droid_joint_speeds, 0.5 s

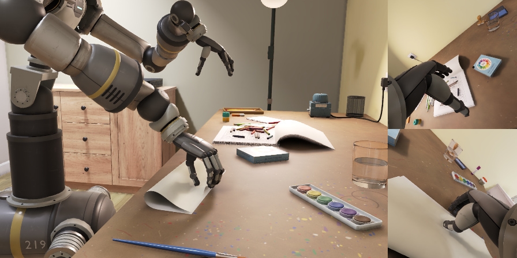R joints 51 71 -75 102 11 -46 91, 543 -400 765, 10 -3 -99, 93 -35 11, 24, tips 12 21 105, 17 58 105, 3 58 105, -11 58 102, -24 59 92. L joints 68 11 -56 105 21 -105 59, 595 -37 985, 0 0 -100, -100 0 0, 81, tips 13 10 103, 18 -89 104, 3 -90 105, -11 -90 102, -24 -88 86. Torso joints 226. Camera 481 -1168 1031, 5 98 -19, 100 -5 1

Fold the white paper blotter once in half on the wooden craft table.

[-0.01, 0.00, 0.01, 0.01, -0.04, -0.01, 0.04, 0.48, 0.000, -0.016, -0.001, 0.000, 0.005, 0.000, 0.000, 0.006, 0.000, 0.000, 0.007, 0.000, 0.001, 0.008, 0.000, 0.00, 0.00, 0.00, 0.01, 0.00, 0.00, 0.00, 0.00, 0.000, 0.000, 0.000, 0.000, 0.000, 0.000, 0.000, 0.000, 0.000, 0.000, 0.000, 0.000, 0.000, 0.000, 0.000, 0.000]
